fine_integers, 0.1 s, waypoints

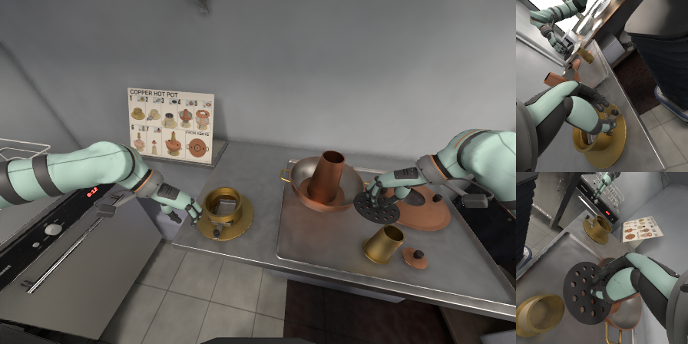R 423 -306 1036, -1 -1 -100, 42 91 -1, 5, tips 13 30 104, 21 46 105, 5 49 106. L 393 183 1002, 0 0 -100, 1 100 0, 24, tips 13 -21 105, 20 -57 105, 6 -58 105. Base. Head 0 37. Camera 130 -1 1406, 74 0 -67, 0 -100 0
42275,-30599,103567,-6668,-30608,167,515,1338,2986,10430,2060,4611,10518,515,4910,10563,39311,18265,100241,-89,-31407,-55,2396,1285,-2102,10462,1988,-5750,10537,553,-5765,10507,0,0,0,17,6409

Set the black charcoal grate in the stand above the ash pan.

45713,-18414,103087,-3250,-31232,-24,0,1338,4285,10030,1836,4019,10339,447,4232,10278,39299,18315,100234,-90,-31407,-39,2455,1297,-2036,10468,2004,-5749,10550,551,-5759,10544,-10,-8,1,-139,6511
